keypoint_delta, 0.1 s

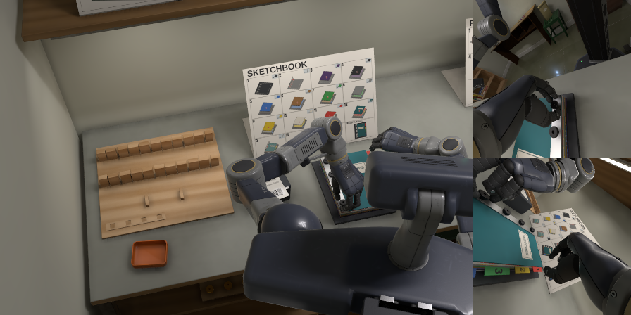R 377 1326 1096, -31 83 46, -86 -46 24, 9, tips 15 30 124, 15 64 126, 6 44 74, -10 40 66, -21 39 60. L 257 1361 940, 1 100 0, -58 1 82, 23, tips 16 -28 124, 24 -65 125, 6 -65 125, -10 -40 66, -21 -39 60. Base. Camera 1422, -3 77 63, 100 4 0

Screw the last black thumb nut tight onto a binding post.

R499500500501499499501499499t500500500i500500500m500500500r500500500l500500500 L498500499484499491516499512t499500500i500500501m500499500r500500500l500500499 B500500500
